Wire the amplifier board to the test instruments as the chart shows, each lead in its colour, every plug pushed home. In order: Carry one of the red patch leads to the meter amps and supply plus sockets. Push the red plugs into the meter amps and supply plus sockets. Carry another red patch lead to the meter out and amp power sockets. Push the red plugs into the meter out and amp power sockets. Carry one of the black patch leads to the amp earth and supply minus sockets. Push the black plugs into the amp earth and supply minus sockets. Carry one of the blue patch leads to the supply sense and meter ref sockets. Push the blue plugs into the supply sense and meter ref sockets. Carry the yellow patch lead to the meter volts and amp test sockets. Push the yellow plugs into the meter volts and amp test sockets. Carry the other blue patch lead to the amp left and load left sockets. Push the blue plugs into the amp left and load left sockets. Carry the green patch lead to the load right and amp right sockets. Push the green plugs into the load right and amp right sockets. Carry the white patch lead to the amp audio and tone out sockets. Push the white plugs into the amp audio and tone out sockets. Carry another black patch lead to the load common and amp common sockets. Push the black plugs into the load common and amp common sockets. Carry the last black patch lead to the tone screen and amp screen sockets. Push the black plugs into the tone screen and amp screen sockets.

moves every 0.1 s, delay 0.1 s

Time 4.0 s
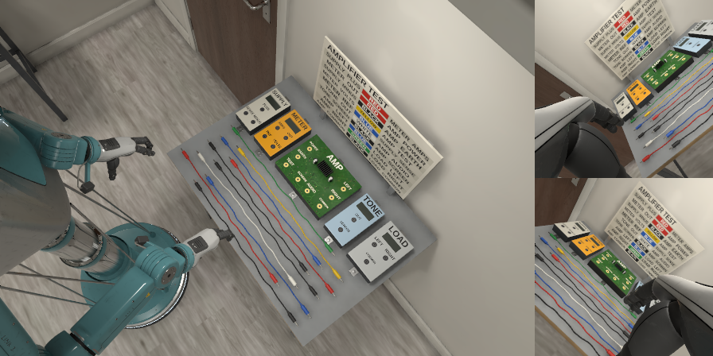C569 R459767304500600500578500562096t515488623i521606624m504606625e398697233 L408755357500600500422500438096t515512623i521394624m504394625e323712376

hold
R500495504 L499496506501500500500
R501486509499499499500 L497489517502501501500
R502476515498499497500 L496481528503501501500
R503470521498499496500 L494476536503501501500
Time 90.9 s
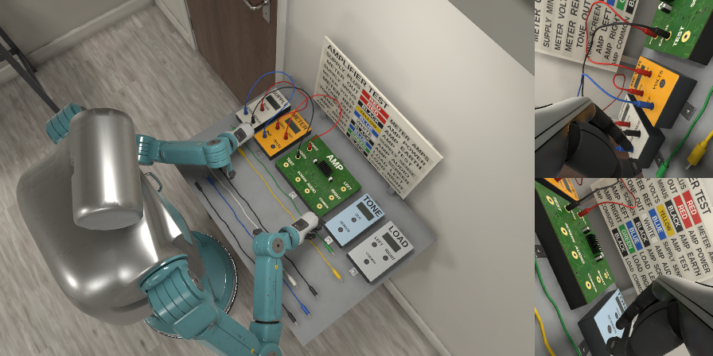C569 R534814325545589491563476574006t515532624i515561626m506544574e491783239 L474814409477585548420512441005t515468624i516438626m507457574e398799387

R513510482485510495500 L504510492505500508500
R513511482484509495500 L504510492506500508500
R513512481483509495500 L504511492506500508500
R513514480483509495500 L504514491507500509500
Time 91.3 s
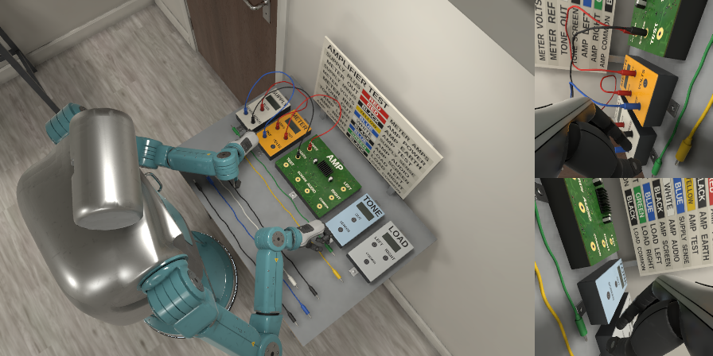C569 R540818316548580465572487568006t515532624i515561626m506544574e491785244 L475818405467576555419508442005t515468624i516438626m507457574e403799384

R513516480483508495500 L504516491508500510500
R513519480484506495500 L504519491508500510500
R512520481485504494500 L503520491508501510500e514495497
R510520484487502495500 L502519493508501509500e514494502
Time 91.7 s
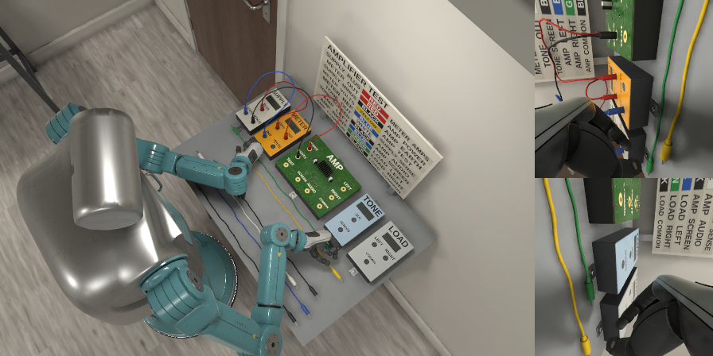C569 R546825305548563439580498560006t515532624i515561626m506544574e491788249 L476825401456562564418502442005t515468624i516438626m507457574e410797380

R506516490491500496500 L501516496507501506500e512494502
R503509496 L500509498503501503500e506497501
R500503499499500499500
L500500500500500500500
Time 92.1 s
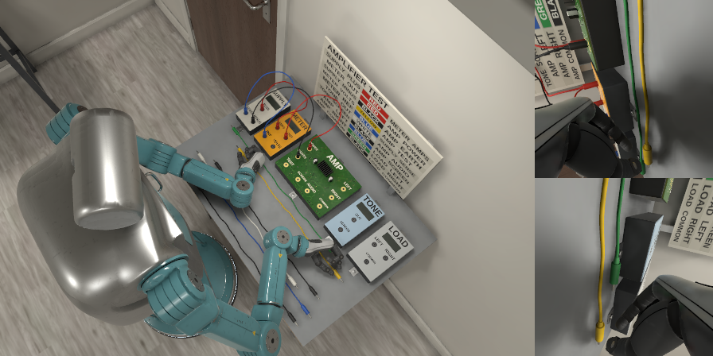C569 R549830301551553432580500560006t515532624i515561626m506544574e491788250 L477830400452553570418500443005t515468624i516438626m507457574e413795381

hold
hold
R501506498 L499506501499498500500e502499503
R503511497 L497511502499497500500e504497505
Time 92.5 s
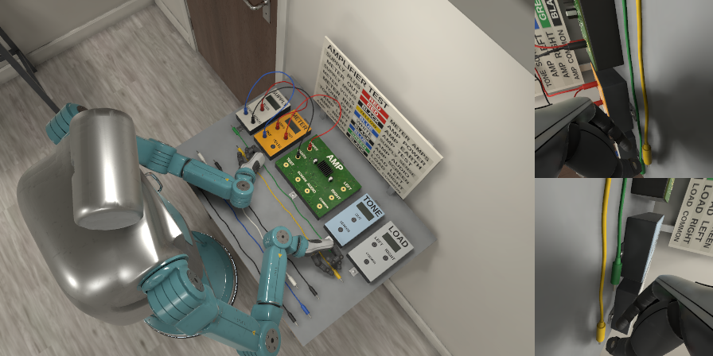C569 R548830301551553432580500560006t515532624i515561626m506544574e491789250 L477831400452553570418500443005t515468624i516438626m507457574e414795381

R503512497500500501500 L497512503500498500500e503497505
R501509498 L498510502e502498504
R500507498 L499507501e502499504
R500505500 L500504501e502498504
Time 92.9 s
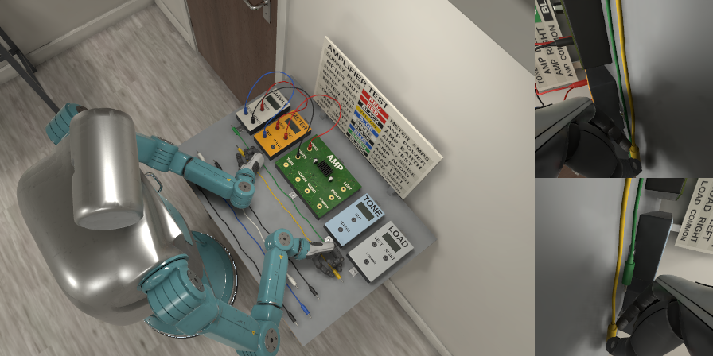C569 R549835300550553432580501559006t515532624i515561626m506544574e490789250 L475835401450553568419500441005t515468624i516438626m507457574e415794382

hold
R500501500
hold
L500501500
Rt500502500i500497500 Lt500497500i500503500
Rt501504500i501495500 Lt500495500i500505500
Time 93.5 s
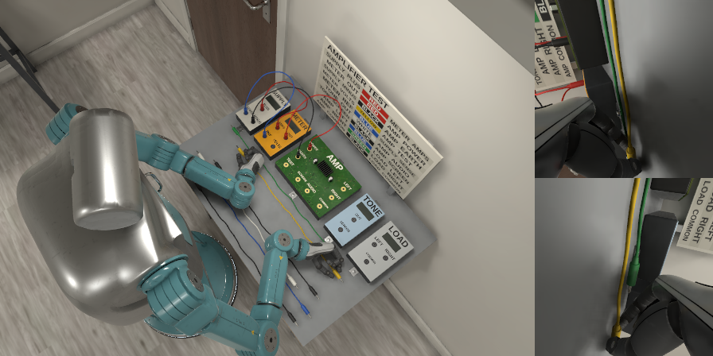C569 R549836300550553432580500560005t515532624i515561626m506544574e490789250 L476836401450553568419500441005t515467624i515439626m507457574e416794383

Ri501494500 Li501506500
Rt500504500i501493499 Lt500495500i501507500
Rt500501500i501495499 Lt501497499i501506498
Rt501506498i502491497m500500499 Lt501492497i502510496m500500498
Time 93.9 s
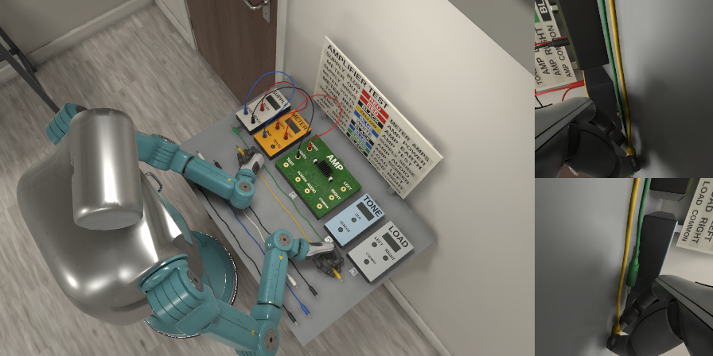C569 R549836300551553432580500560002t515535624i516559626m506544574e490789250 L476836401450553568419500441001t515464625i515441627m507457574e416794383

Rt501511496i502487495m500500497 Lt502487495i503515494m500500497
Rt501513495i502485494 Lm500500497
Rt501513496m500500497 Lt501487496m500500497
Rm500500497 Li502515495m500500497
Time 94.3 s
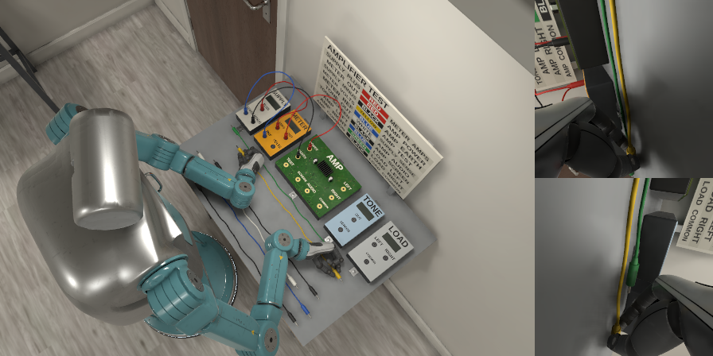C569 R549836300551553432580500560000t515536624i516557626m506544572e490789250 L476836401450553568419500441000t515463624i516442626m507457571e416794383

Rm500500497 Lm500500497
Rm500500497
Lm500500497
R499500500m500500497 L499500500
R499492500502501502500 L499492500498500499500m500500497
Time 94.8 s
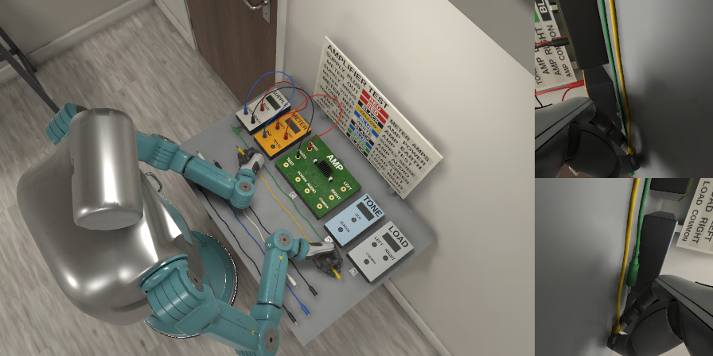C569 R549836300551553432580500560000t515536624i516557626m506544568e490789250 L476836401450553568419500441000t515463624i516442626m507456567e416794383

R500481501505501503500t501511497i502488496m500500497 L500481500495500497500t502489496i502513495m500500497
R500469504508501506500t501507498i501492498m500500497e510489490 L502469501492499494500t501493498i501508497
R500462507511501508500t501506498i501493498m500501498e512487491 L503462503489498492500t502491498i502510497m500499498
R501460510513502510500t501508497i501491497e512489495 L505460505487497491500t502489497
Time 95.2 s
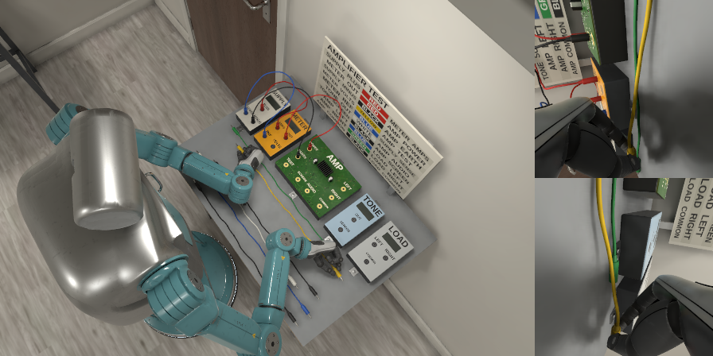C569 R549826302546562437581500559000t515535624i516557626m506544564e493785247 L476826401453562563420500440000t515464624i516442626m507456563e413793389

R501461511514503511500t501510497i502490496e511492500 L505462506486496490500t501488496i502512496
R501465512515504511500t501511497i502489496e510494505 L505466506485496490500t501487495i502514495
R501468513514505511500t501512496i502488496m500500499 L506469505485495490500t501487495e503499497
R501472514514505511500t502514496i502487496 L506472505485494490500e505501489
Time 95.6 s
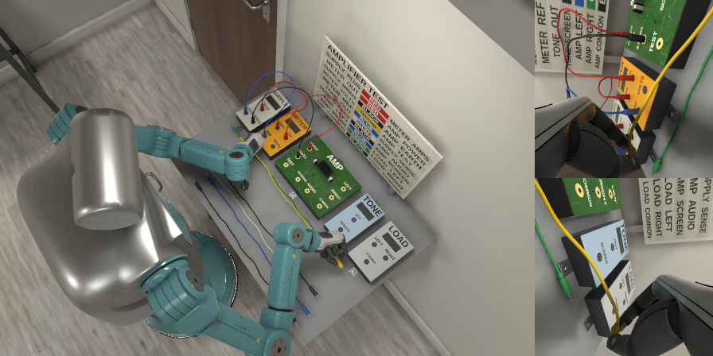C569 R549813306534579448583501556001t515535624i516557626m506545563e497783247 L478813402460579547422499437000t515463624i516442626m507455563e414792392

R501475515514506511500i502487495 L506475505486494491500e506501486
R500478515514507511500t501509497i501491497 L506479506486494491500e508500485
R499481516513507512500t501506498i501494498 L505481505486493491500t501489497i502512496e508499485
R499485518513507512500m500500501 L504484504486492491500t501493498i501508497e509498486
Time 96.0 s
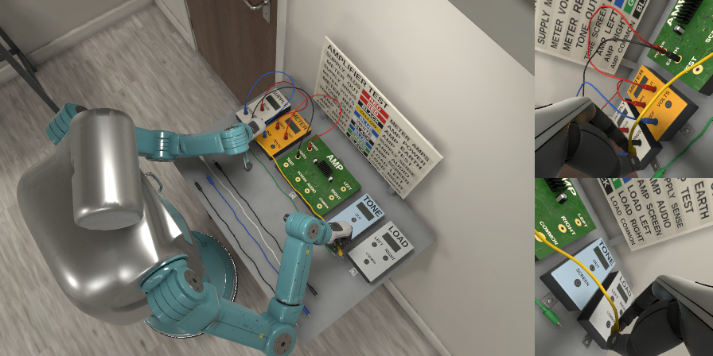C569 R548802313515592464587504549000t515535624i516557626m506545563e500782254 L481802404470592525428495431000t515463624i516442626m507455563e416792387

R498487519513507511500m500499502 L505487503486493491500t501494499i501507498e508498488
R496490521513507511500 L504490503486493491500t501494498m500500501
R495492523513507511500 L503492503486493490500t501493498m500500502
R493493526513506511500 L503494502486493490500e501499499
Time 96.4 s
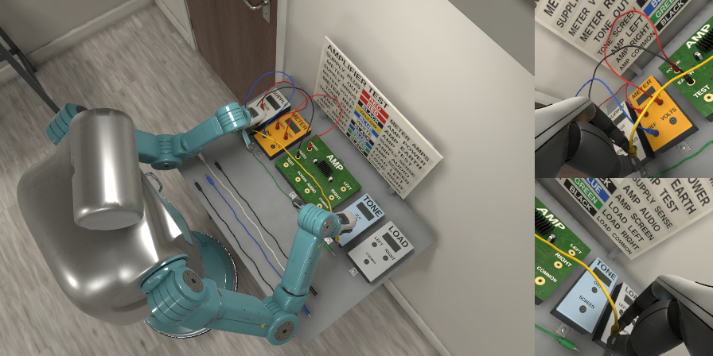C569 R546796324493599485591512540001t516535624i516557626m506544564e502783266 L484796405483599498435488425001t515464625i516442626m507455563e420791381

R491495528514506510500 L503496501486493490500e497500507
R489497532515506510500 L503497501486494489500e494501512
R486499536515505510500 L504499501486495489500e491503512
R482500540515503509500 L507500501487496489500e491503510
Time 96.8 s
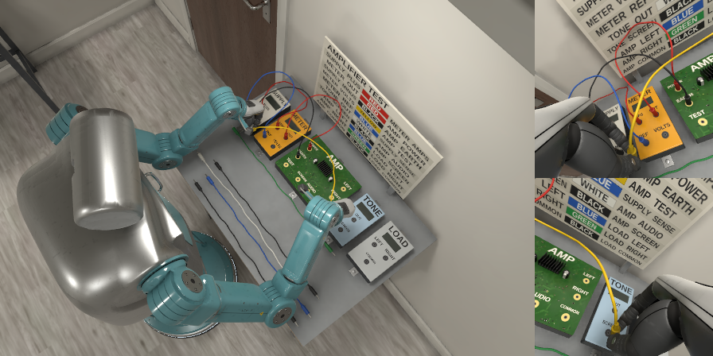C569 R542794335479598504592518536001t516535624i516557626m506544564e500785273 L485795404498598479440482422000t515464624i516442626m507455564e419792383

R479501544514502508500 L510500503488497488500e491503508
R477502546513500506500 L513501503489499489500e492503508
R476502547513498504500i501493498e493503514 L515503504492502490500e492502511
R475504546512496503500t500508498i501491497e500499504 L516505505495504490500i501508497e490502513
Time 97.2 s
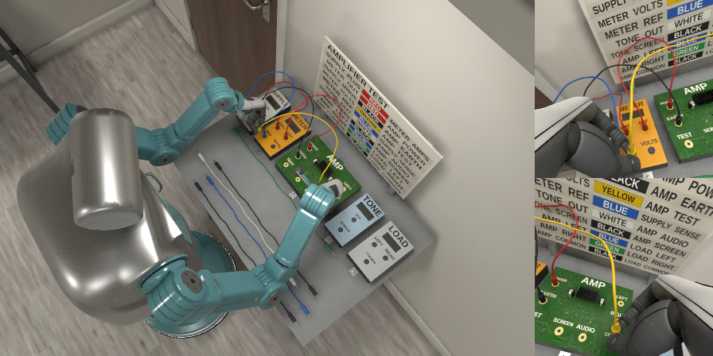C569 R533794355468591525590522537001t516535624i516557626m506544564e494788284 L490795404515591462440478423000t515464624i516442626m507455564e415793387

R475507545511494501500t501510497i502490497m500501499e502498502 L516507505496505489500t501491498i501509497e487502513
R474513544511492498500t501511497i502489496e497501502 L515513503499508489500t501490497i502510497m500500499e483504513
R474520541511490495500t501512496i502487495e495504500 L513520502502510489500t501488496i502511496e478505513
R478529533510490493500t501513496i502486495m500500499e493506495 L510530500504510489500i502513495e472506514
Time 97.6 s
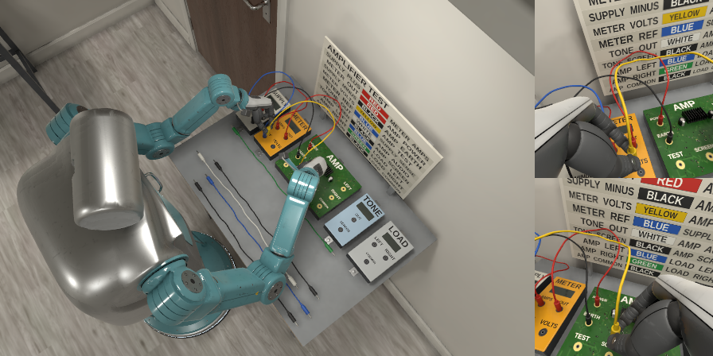C569 R521797375464586536586516548000t516536624i516557626m506545564e494788286 L498798406525586456430484430000t515464625i516442626m507455564e410793393

R483536524508491492500e489509493 L506536499504509490500t501487495i502515494m500500499e469505515
R490535513506493494500 L502535499504506493500i502514495e473504512
R495528506504496496500 L500528499503503495500e482504504
R499516501 L500517499t501489496i502512496
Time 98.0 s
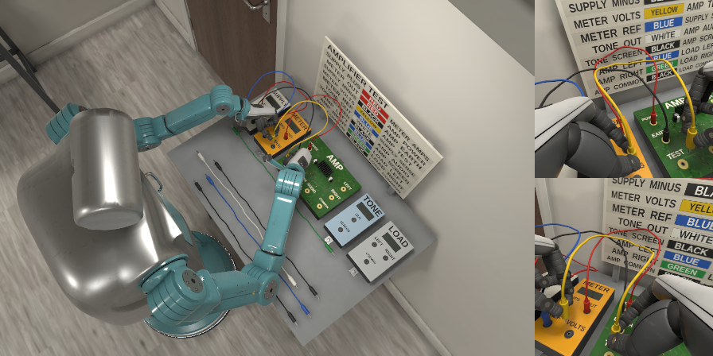C569 R514811386466585541580503560000t516536624i516557626m507545563e490791284 L501811406531585457421497439000t515464624i516443626m507455563e399795399

R500506499t501509497i502491497 L500506499t500493498i501508497
Rt500506498i501494498 Lt500494499i501507498
Rm500500501 Lm500500501
Lt501493498
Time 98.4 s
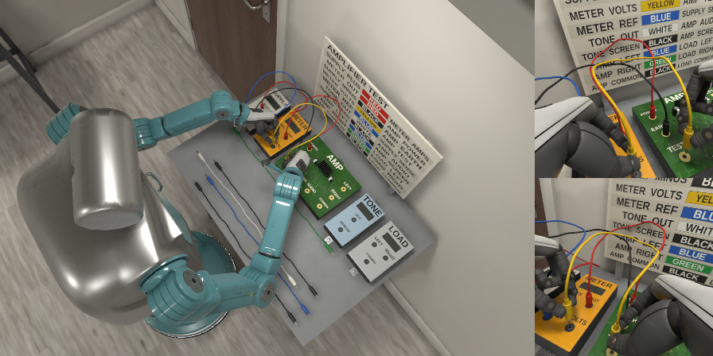C569 R513815386467585542579500561001t516535624i516557626m507545563e488792283 L501815406532585458420500440001t515464624i516442626m507455563e397796399

Rm500500502 Lm500500502
hold
hold
hold
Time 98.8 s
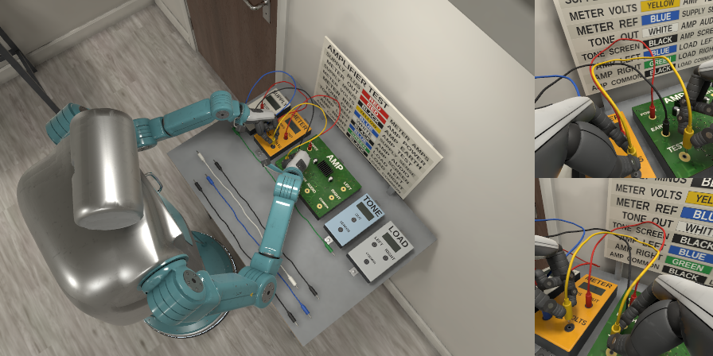C569 R513815386467585542579500561001t515535624i516557626m507545565e488792283 L501815406532585458420500439001t515464624i516442626m507455565e397796399

R500503500501500498500 L499502500501500500500
R499506501501500497500 L499504499501500499500
R499507501 L499505499501500499500
R500507500500500499500 L500505500
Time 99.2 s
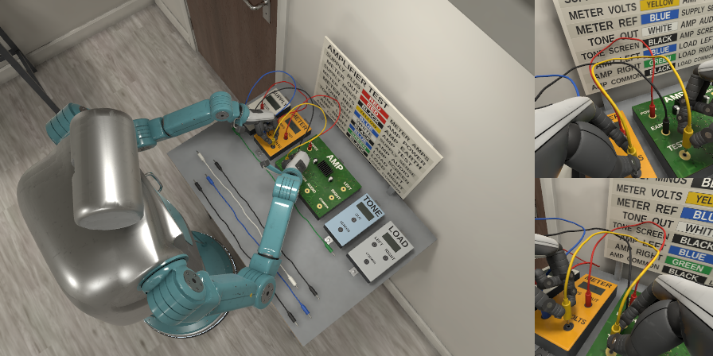C569 R513816387469585543579498561001t515535624i516557626m507545565e488793283 L501816406532585458420501440001t515464624i516442626m507455565e396796398

R500507500 L500506500
R500506500 L500506500
hold
hold
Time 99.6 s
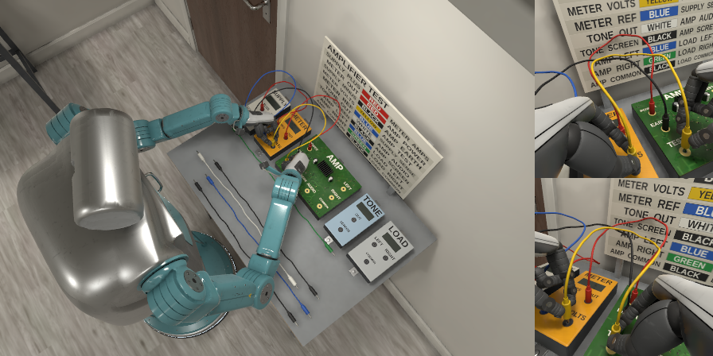C569 R513819387470585543579497561001t515535624i516557626m507545565e487794283 L501818406533585459420501439001t515464624i516442626m507455565e396797398

L500501500
hold
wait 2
R500504500t501509497i502490497 L500504500t501490497i502511496
R500507500t501510497i502489497m500500499 L500507500t501489497i502512496m500500499
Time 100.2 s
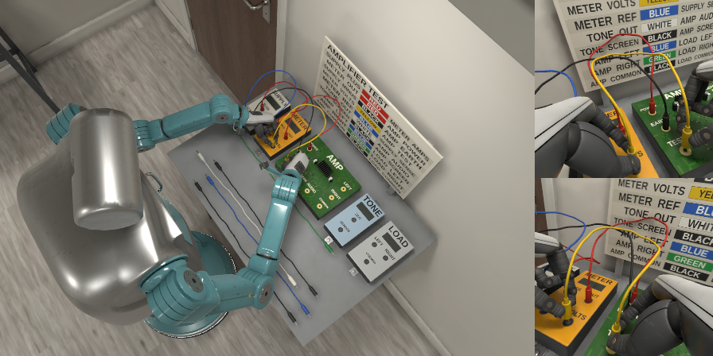C569 R513819387470585543579497561001t515535624i516557626m507545565e487794283 L501819406533585459420501439000t515464624i516442626m507455565e396797398

R500507500t501511497i502488496m500500498 L500507499t501488496i502513496m500500498
Rt501513496i502486495 Lt501486495i503515495
R499505500t500515495i502484494 L501504500t501483494i503517493
Rt501517494i503482493 Lt501481493i503519492
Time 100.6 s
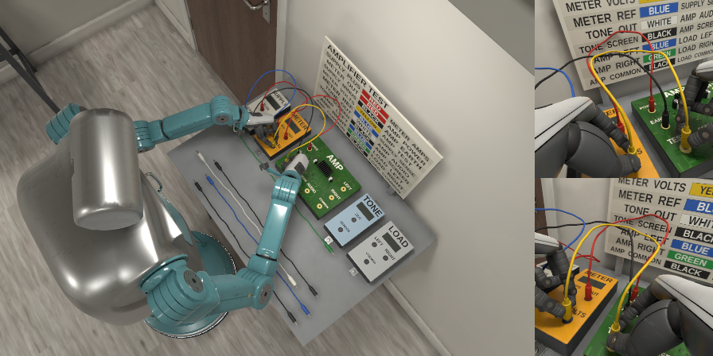C569 R513821387470585543579497561000t516536624i516557626m507545563e486794282 L501820406533585459420502440000t516464624i517443626m507455563e395797397

Rt501520492i503480491 L500502500t502479492i503521491
Rt502521491i504478490 Lt502477491i504523490
Ri503478490
hold
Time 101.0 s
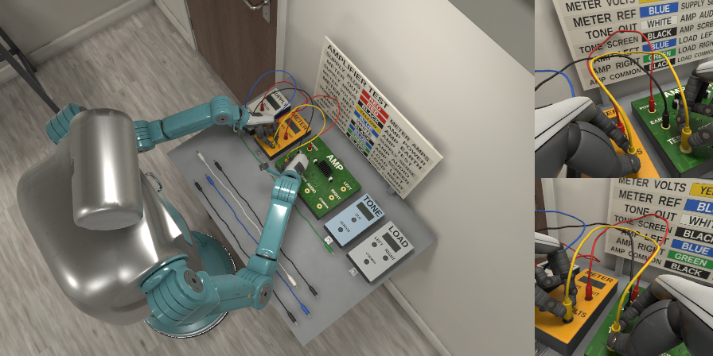C569 R513821387470585543579497561000t516536624i516557626m507545563e486794282 L501820406533585459420502440000t516463624i516443626m507455563e396797397

R500502500
Rt501516494i503483493 Lt502478491i504522490
R500501500t500505498i501494498 L500501500t501484494i502516493m500500502
R500499500t500499500i500501500 L500499500t500496498i501504498m500503504
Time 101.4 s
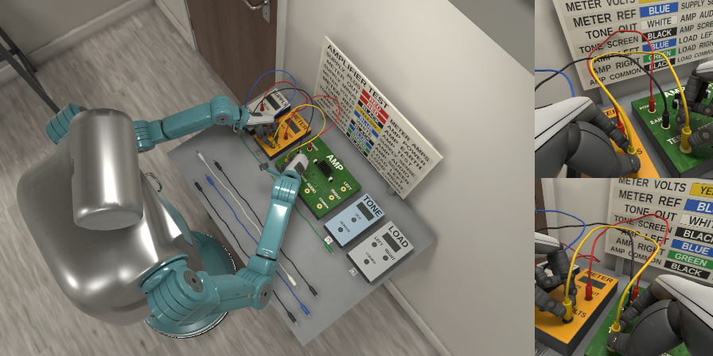C569 R513821387470585543579497561000t516536624i516557626m507545563e486794282 L501820406533585459420502440000t515463624i516443626m507455564e396797397

R500492501499500502500t500499500i500501500 L501493500499500501500t500505500i500495500m499501509
R500487501499500503500t500499500i500502500 L501488500t500506500i499494500
R500489501t501498500i500502500 L501489500t500506500m500499505
R500495501t500497500i499503500 Lt500503500m500500502
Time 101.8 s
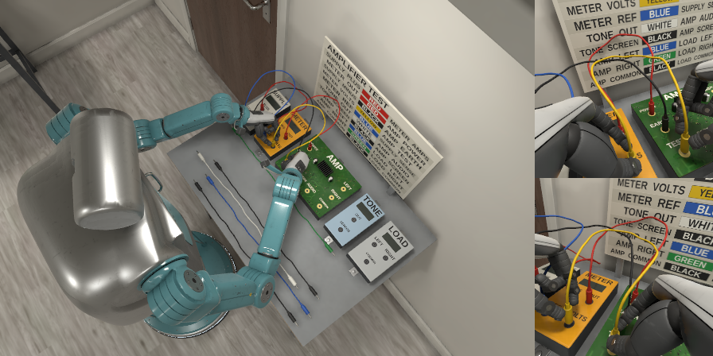C569 R513817387468585542579500561003t516534624i516559626m507545563e487793283 L501817406532585458420500440006t515468624i515438625m506457572e396797398

Ri499504499m500500502 Lt500501500m500500502
Rm500500504 Lt500499500i500501500
Rt499502501i500495500m500499511 Lt500497500i500503500
Rt499504500i500496500 Lt500496500i501505500
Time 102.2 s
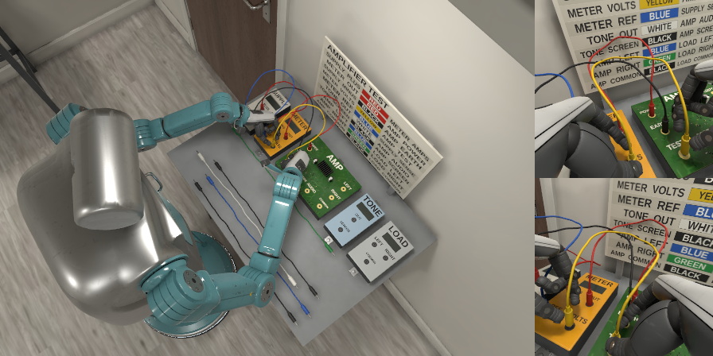C569 R513817387468585542579500561007t516531624i515563625m507545566e488793284 L501817406532585458420500440008t515470624i515437626m506457574e397796398

Rt500505500i501495500 Lt500496500i501506500
Rt500505500i501494500 Lt500496500i501506500
Rt500504500 Lt500496500i500506500
Rt500504500i501494500 Lt500496500i501506500
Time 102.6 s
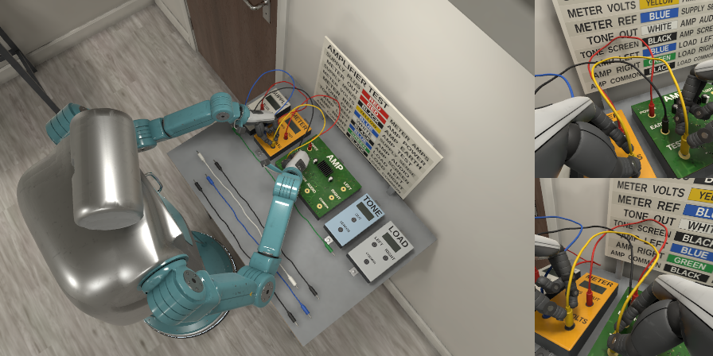C569 R513817387468585542579500561000t515537625i516556626m507544574e488793284 L501817406532585458420500440000t515464624i516444626m506456574e397796398

Rt500502499i500496499 Lt500501500i500502499
Rt500508498i501491497m500500498 Lt500495499i501507498m500500499
Rt501512497i502488496m500500497 Lt501490497i502511496m500500497
Rm500500497
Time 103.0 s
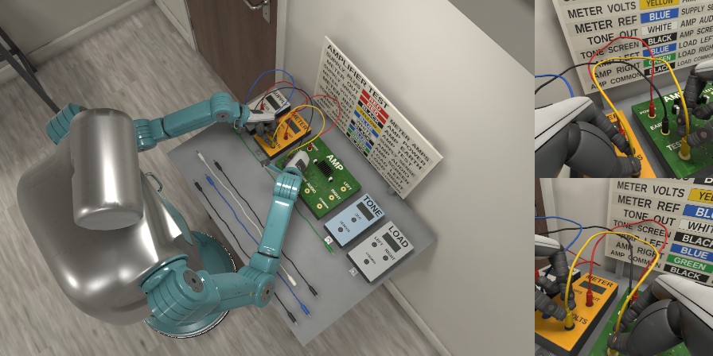C569 R513817387468585542579500561000t515537625i516554626m507544573e488793284 L501817406532585458420500439000t515465625i517448626m506456574e397796398

R500502499m500500497 L500502500t500490498i501507498m500500497
R500506499t501511496i502488496m500500497 L499506500m500500497
R500511499m500500497 L499511500i501507498m500500497
R500514499 L498515500t500489497i501508497m500500497
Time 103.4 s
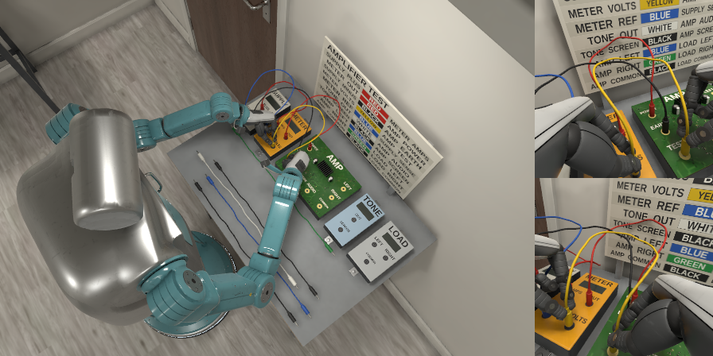C569 R513817387468585543579499561000t516538625i517554626m507544569e487793283 L501817406533584458420501439000t516465625i517448626m506456569e396796398

R500515499m500500497 L498516500t500488497i501510497m500500497
R500515498 L498515500t499489497i501509497
R500512497m500500497 L498512499
hold
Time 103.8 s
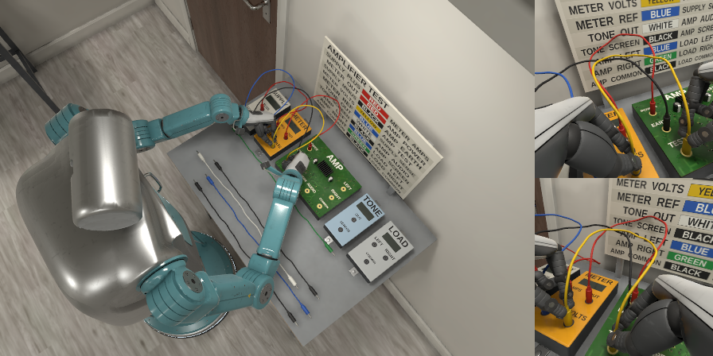C569 R513819387468584543579498561000t517538625i517554626m507544566e487793283 L501819406534584458420502439000t517464625i516448626m506456566e396797398

Rm500500497 Lt499490497
L498511499
hold
Rm500501500 L498510499
R500505499t499507498i500492497m500500502 L499506500t499493498i501505498m500500502
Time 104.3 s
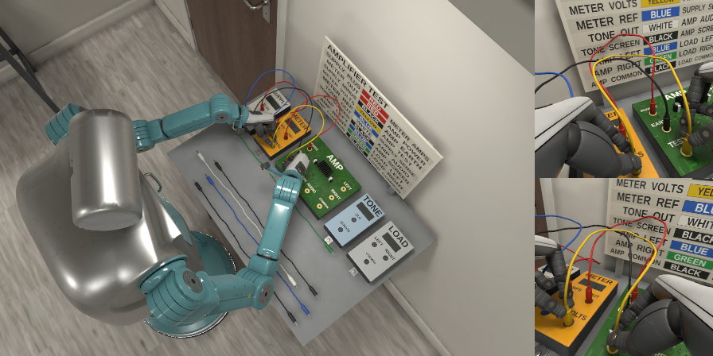C569 R513819387468584544579498561000t517538625i518554626m507544563e487793283 L501819406534584458421502439000t517464625i516448626m506456566e396797398

R501501500t498500499i499501499m500499506 L500501500t499500499i500497500m500500506
R501500501t498495500i498507499m500499510 L500500500t498504499i498489501m500500507
R500498499t498495500i498508499m499500509 L499499500i499490499m500500506
R500492494499500499500t499495500i499507500m500500502 L495492502t499503499i499489498
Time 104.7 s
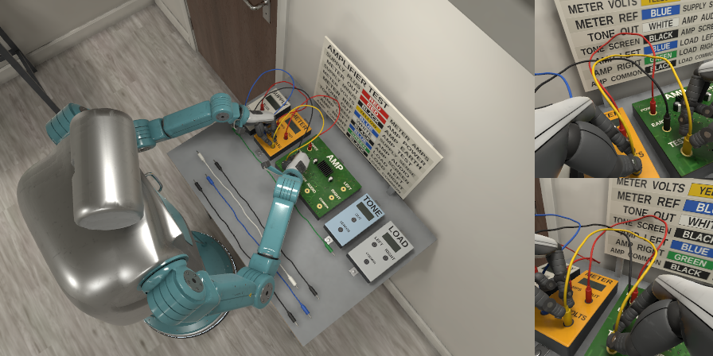C569 R514819387468585542579500561000t516535624i516556626m507543569e487793283 L501819406532585458420500439000t516466625i516446626m506457571e396797398

R501485488499500498500t500498500i500503500m500500502 L489485506502501501500i500494497
R499481481500497495500 L480481509506502502500t500501500i499498500
R496481476502493491500 L475480510509503501500i500501501
R494485475504490489500 L474483509510505500500i500502501
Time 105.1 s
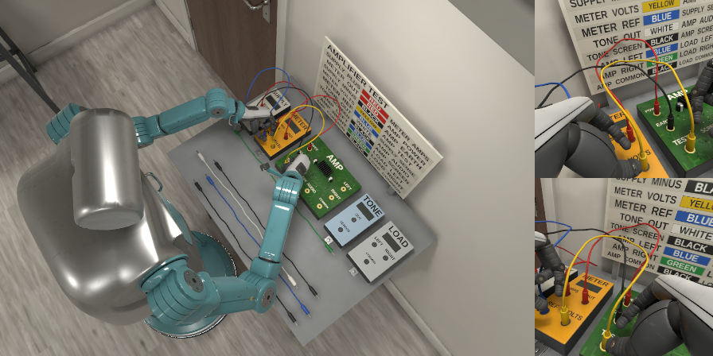C569 R514813382471586541578497562006t515531624i516562625m507543574e489793279 L496813409531587461420502441007t515468624i515437625m506456575e393796401

R493489476507488489500 L475488507511506499500
R493492477508488489500 L477492506511506499500t500499500
R493494477509488489500 L477494506512505499500
R493496476509488489500 L476495506513505499500
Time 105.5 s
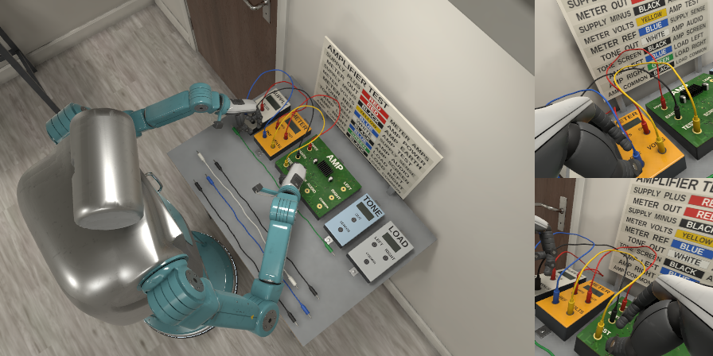C569 R511808371479587545565478573006t515532624i516562625m506543574e490792264 L485808412529592473415512448006t515468624i516438626m506456575e383795406

R493497474508489488500 L474496506514504500500
R492499470506492487500 L471498506516503501500
R490500468503495486500 L469500505517501502500
R490502469499500485500 L469502504517499504500
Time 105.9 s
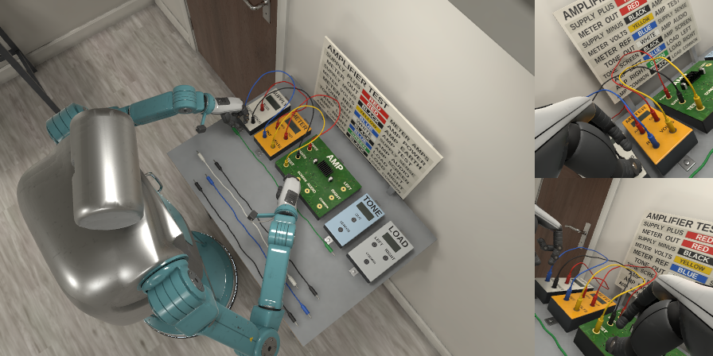C569 R509806360487584552548459578006t515532624i516562625m506543574e489788246 L473806416528596492413522457005t515468624i516438626m506456575e371793408

R491504471495505485500 L472503504516497506500
R492505475492509487500 L476505503515496507500
R494504479490511489500 L480506502513495508500
R495504482489512490500 L482506501511494508500
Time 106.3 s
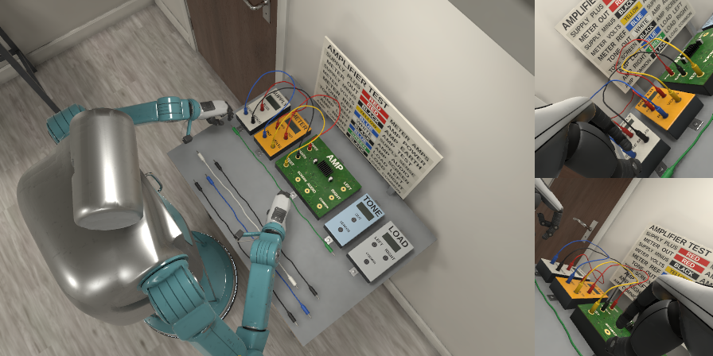C569 R505807347508588547542454578006t515532624i516562625m506543574e479788235 L461807418521596516412526460005t515468624i516438626m506456575e361792406

R496505484488512491500 L485505501510494508500
R496506486488513492500 L486506500509495508500
R497506487487513492500 L487506500509495508500
R497505488486512492500 L488506500508495508500
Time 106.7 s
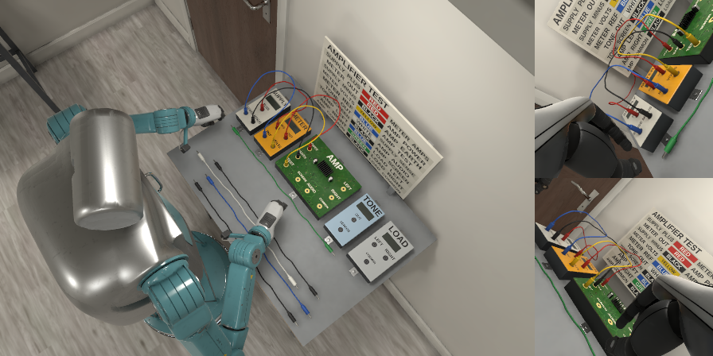C569 R504809339528592529550460577006t515532624i516562625m506543574e467794237 L453809419508594532413522456005t515468624i516438626m506456575e360793403

R497506489486511493500 L489507500508495508500
R497507490486511494500 L490507500508495508500
R497507490486511494500 L490507499507495508500
R498507491486511494500 L490508499507495509500
